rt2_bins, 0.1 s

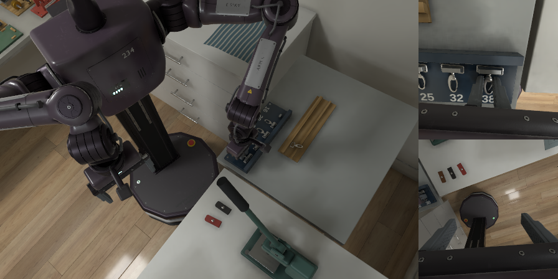R 416 -157 378, 0 0 -100, 0 -100 0, 110. L 405 191 26, -1 0 -100, 20 -98 0, 15. Base. Camera 790 -106 1090, -42 20 -88, 61 79 -11

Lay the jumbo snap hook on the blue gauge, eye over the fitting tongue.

0 128 128 128 128 128 128 0 128 128 128 128 128 128 193 128 128 128
